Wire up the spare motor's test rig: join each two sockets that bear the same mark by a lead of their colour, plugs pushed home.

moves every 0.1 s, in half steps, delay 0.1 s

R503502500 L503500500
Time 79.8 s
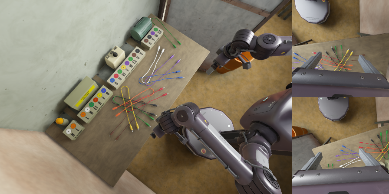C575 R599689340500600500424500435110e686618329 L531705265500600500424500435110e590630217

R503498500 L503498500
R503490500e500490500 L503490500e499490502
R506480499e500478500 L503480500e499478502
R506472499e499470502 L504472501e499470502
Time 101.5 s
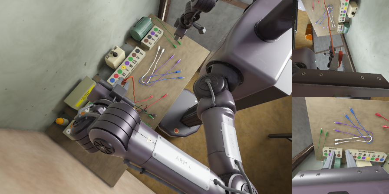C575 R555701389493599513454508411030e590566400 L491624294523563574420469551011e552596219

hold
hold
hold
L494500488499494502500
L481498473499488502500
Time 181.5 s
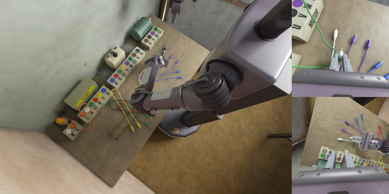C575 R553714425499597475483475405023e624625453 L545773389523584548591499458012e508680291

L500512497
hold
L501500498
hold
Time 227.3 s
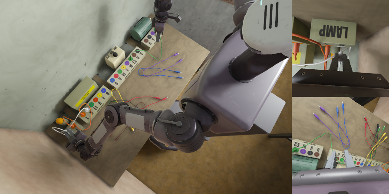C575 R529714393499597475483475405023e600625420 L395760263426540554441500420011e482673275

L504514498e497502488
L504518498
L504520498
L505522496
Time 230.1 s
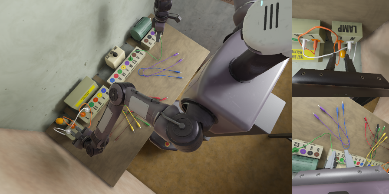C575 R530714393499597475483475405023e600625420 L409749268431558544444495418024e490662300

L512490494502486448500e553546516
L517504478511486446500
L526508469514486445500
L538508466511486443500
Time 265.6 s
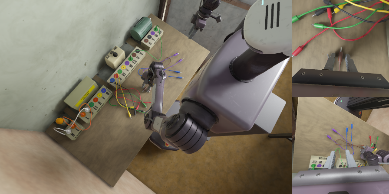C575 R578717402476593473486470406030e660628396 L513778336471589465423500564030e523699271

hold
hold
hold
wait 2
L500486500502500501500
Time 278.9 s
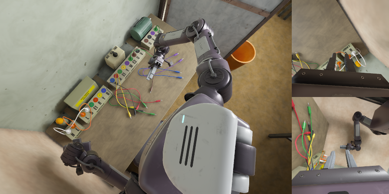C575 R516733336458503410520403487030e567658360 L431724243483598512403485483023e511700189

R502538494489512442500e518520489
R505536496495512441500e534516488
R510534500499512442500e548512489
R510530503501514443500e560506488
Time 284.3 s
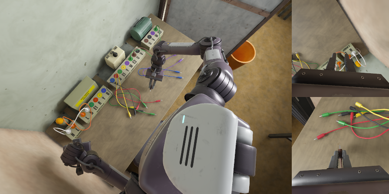C575 R524768339483583446403494522011e591663352 L431724243483598512403485483023e511700189

R512452567538482526500
R515466577542480527500
R514472581545480527500
R514474581547480524500
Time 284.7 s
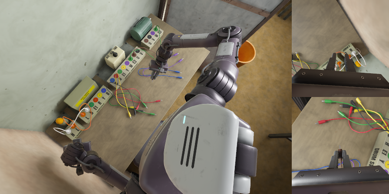C575 R526758354471591469404471503011e602647354 L431724243483598512403485483023e511700189

R513472578550480520500
R511472578551480519500
R508472579551480519500
R506474580551478516500
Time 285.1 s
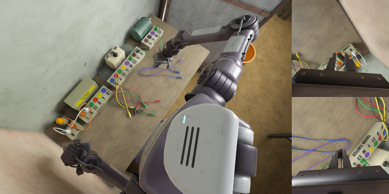C575 R528751373459591499412460474011e606633354 L431724243483598512403485483023e511700189

R504478581550476513500
R498482582549474512500
R494486581549472512500
R487490583548472509500
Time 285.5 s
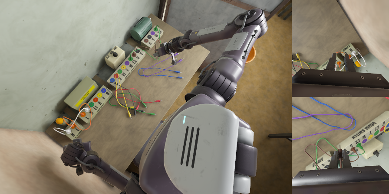C575 R529746391448582523424467444011e607631354 L431724243483598512403485483023e511700189

R480496585550474508500
R470504593548478506500
R462514596543484503500
R456528584534490501500e464586498
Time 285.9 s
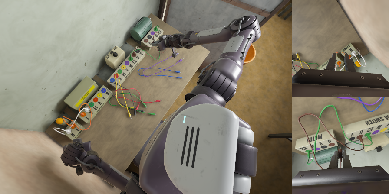C575 R523747411438568539438488422011e605645353 L431724243483598512403485483023e511700189

R457540563524494501500
R468540539513498503500
R483536515504500501500
R493522502
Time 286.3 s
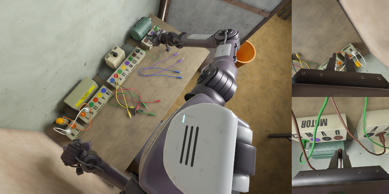C575 R515754424435560547441500419011e596660352 L431724244483598512403485483023e511701189

hold
hold
hold
R503506500502500501500
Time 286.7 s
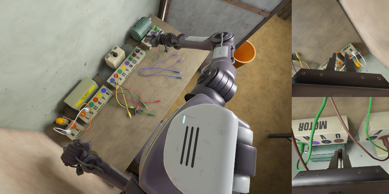C575 R515756424436560547441500419011e595661352 L431724243483598512403485483023e511701189

R504512501
R501516498
R501514498501500498500
R500512497
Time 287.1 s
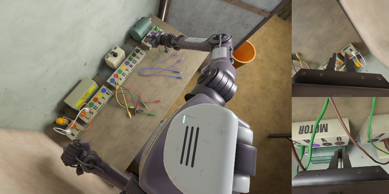C575 R515759425436560548441501419011e594663351 L431724243483598512403485483023e511701189

R500514497
R500516497
R502516497
R504520495
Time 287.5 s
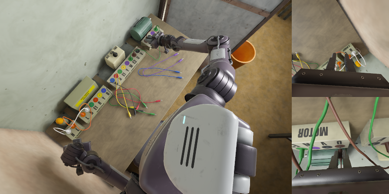C575 R515761425435559548441501419011e592666350 L431724243483598512403485483023e511700189

R504522495
R504524495
R504528495
hold
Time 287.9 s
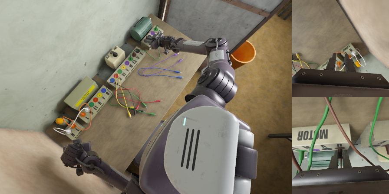C575 R515763425435558548441501419011e591668349 L431724243483598512403485483023e511700189

hold
R504512495
R502504497
R502500497
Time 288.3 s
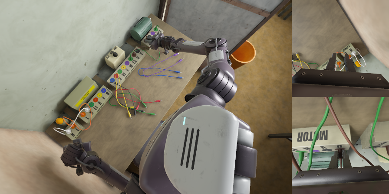C575 R515763425435559548441501419011e591667350 L431725243483598512403485483023e511701189

R501496498
hold
hold
R501496498502500501513
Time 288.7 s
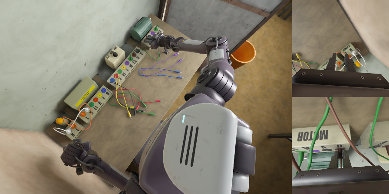C575 R515763425436560547441501419011e592666350 L431724243483598512403485483023e511701189

hold
hold
hold
R502500494
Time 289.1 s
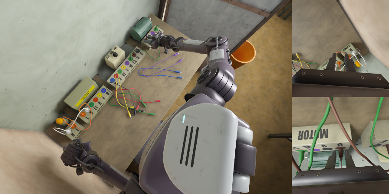C575 R515763425435559548441501419024e592666350 L431724243483598512403485483023e511700189

R508492489
R516480479498500499500
R523466460
R525454438500500497500
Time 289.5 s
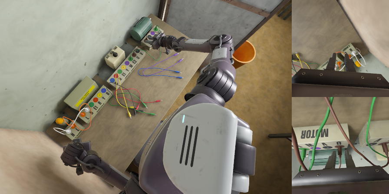C575 R518758420436560547441501419024e598660350 L431724244483598512403485483023e511701189

R514450415501496496500
R498450400502490494500
R487454392503486492500
R477458392505484494500
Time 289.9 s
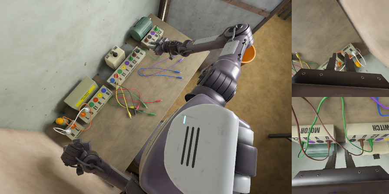C575 R519747400436563545446505416024e606643352 L431724243483598512403485483023e511701189

R465468390504488495500
R456480393501494496500
R448494397498502496500
R438502403495508496500
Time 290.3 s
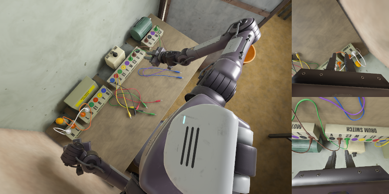C575 R510742376437565542450508414024e607642352 L431724243483598512403485483023e511701189

R430510407493512500500e480572490
R427516411491514498506
R424518412489514494500
R426518413488512493500
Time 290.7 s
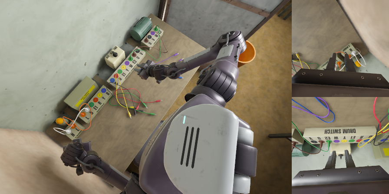C575 R494745356443570544442504419028e601661348 L431724243483598512403485483023e511700189

R424514412486506489500
R427510411487502485500
R424506415485498483500
R423504416483496482500
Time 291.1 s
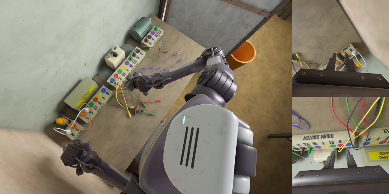C575 R477747337452580537440501420030e587680340 L431724243483598512403485483023e511700189

R427496431488498486500
R434490447490500490500
R449490468493500492500
R466492482
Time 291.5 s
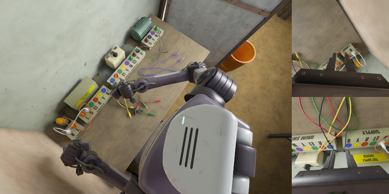C575 R462745325459586530441500419030e572692328 L431724243483598512403485483023e511700189

R483496492498500499500
hold
hold
R503500500
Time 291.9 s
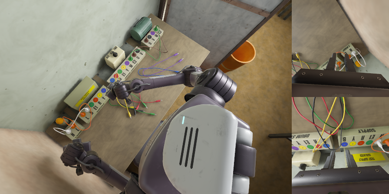C575 R460745324460587530441500419030e570693327 L431724243483598512403485483023e511700189

hold
R500506500500500500497
R496514502498502499500
R490526503497506498500
R486536505496508495497
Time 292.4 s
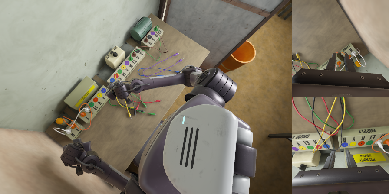C575 R459747325461587529440500420027e568694325 L431724243483598512403485483023e511700189

R481544508496508495500e466504492
R480552510496508495500e462504491
R482554511496508495500e466504489
R486546509497506498500e472502491
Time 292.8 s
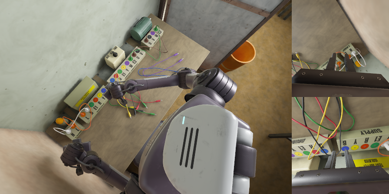C575 R455757327467590529435501424024e560695323 L431724243483598512403485483023e511700189

R488534509498502499500e478500496
R494526505e486500499
R498516503
hold
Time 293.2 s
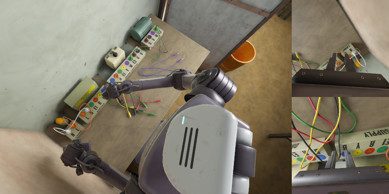C575 R452764329469591529433501425024e557695323 L431724243483598512403485483023e511700189

hold
R501500498500500500476
hold
hold
hold
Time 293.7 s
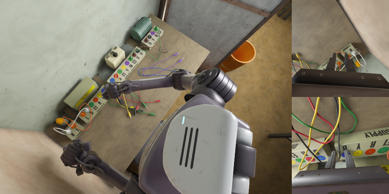C575 R452764329469591529433500425013e557695323 L431724243483598512403485483023e511700189

hold
hold
hold
hold
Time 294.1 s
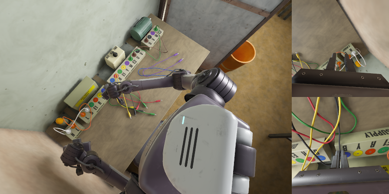C575 R452764329469591529433500425002e557695323 L431724243483598512403485483023e511700189

R507486498502498504500
R512468497505494506500
R521452496515486514500
R525440497523476523500
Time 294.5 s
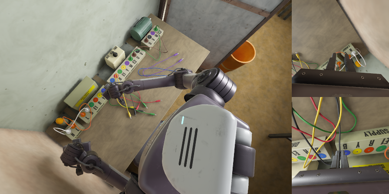C575 R453759328464588530436500423002e562693328 L430724243483598512403485483023e511700189

R529436495528470526500
R529434495528470526500
R528432493523468525500
R523428493517466523500e540434556
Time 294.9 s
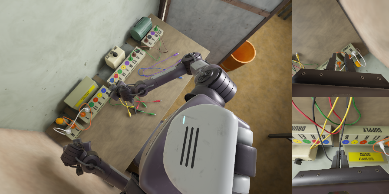C575 R460744327441572536454506411002e572679345 L431724243483598512403485483023e511700189

R519426492509464522500e549434545
R513424490500462520500e555434537
R507424488489462517500
R503426487482464514500
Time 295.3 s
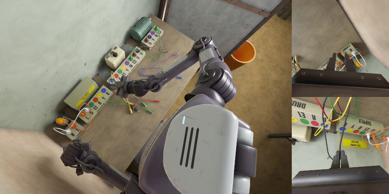C575 R463727325422560519480505402002e583664354 L431725243483598512403485483023e511700189

R501428486477464510500
R504428485474468508500
R507424485469474504500
R509422484465482496500
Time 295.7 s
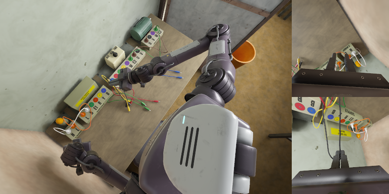C575 R464710323417554488505486401002e591650358 L431724243483598512403485483023e511700189

R515428487464494485500
R520434487465506473500
R524444488468518466500
R527450488472526461500
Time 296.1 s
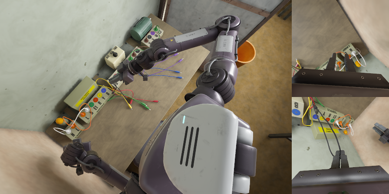C575 R468695320425560472502459409002e591643360 L431724243483598512403485483023e511700189

R527452488476530459500e458484516
R527450491480530460500
R524438491482520474500
R520424490481508488500
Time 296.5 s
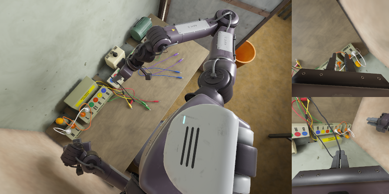C575 R474683318439575475470448420002e585639363 L431724243483598512403485483023e511700189

R514418491480498503500
R510420490482492511500
R506436492486492512500
R504456495491494508500
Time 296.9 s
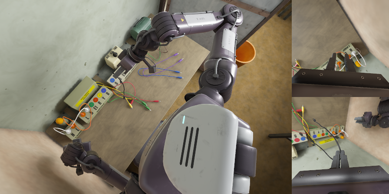C575 R477666316438569464472437427002e590634362 L431724243483598512403485483023e511700189

R501478496
hold
R500502497499500502500
hold
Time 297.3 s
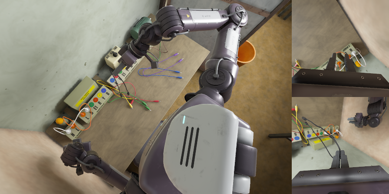C575 R477661316437567460475434429002e591634362 L431724243483598512403485483023e511700189

hold
hold
hold
hold
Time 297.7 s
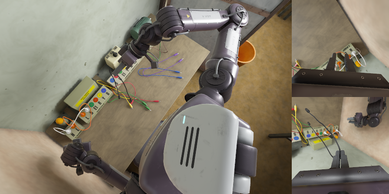C575 R477661316437566460476434429002e591633362 L431724243483598512403485483023e511700189

hold
hold
hold
hold
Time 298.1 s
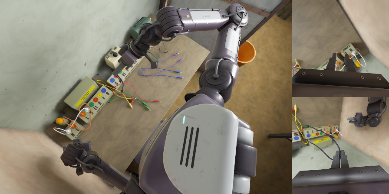C575 R477661316437566460476434429002e591633362 L431724243483598512403485483023e511700189

hold
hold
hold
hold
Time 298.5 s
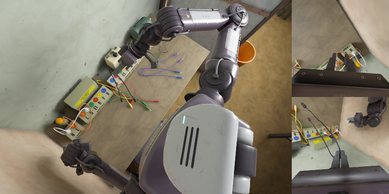C575 R477661316437566460476434429002e591634362 L431724243483598512403485483023e511700189

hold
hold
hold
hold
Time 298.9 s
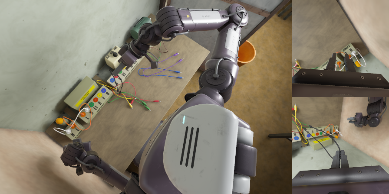C575 R477661316437566460476434429002e591634362 L431724243483598512403485483023e511700189

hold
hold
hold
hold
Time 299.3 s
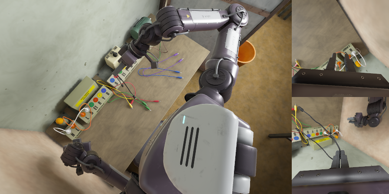C575 R477661316437566460476434429002e591634362 L431724243483598512403485483023e511700189

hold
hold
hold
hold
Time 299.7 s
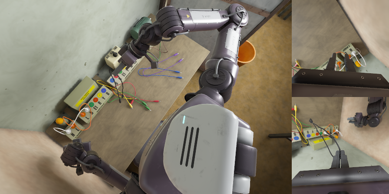C575 R477661316437566460476434429002e591634362 L431724243483598512403485483023e511700189

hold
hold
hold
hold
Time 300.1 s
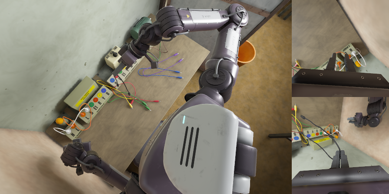C575 R477661316437566460476434429002e591634362 L431724243483598512403485483023e511700189

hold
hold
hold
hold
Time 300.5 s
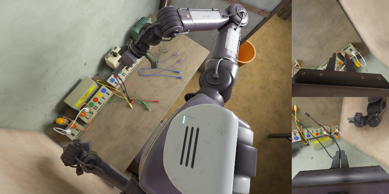C575 R477661316437566460476434429002e591634362 L431724243483598512403485483023e511700189

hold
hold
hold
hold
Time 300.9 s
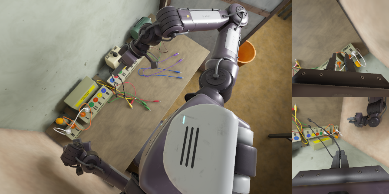C575 R477661316437566460476434429002e591634362 L431724243483598512403485483023e511700189

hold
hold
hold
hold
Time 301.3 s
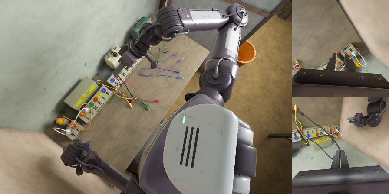C575 R477661316437566460476434429002e591634362 L431724243483598512403485483023e511700189

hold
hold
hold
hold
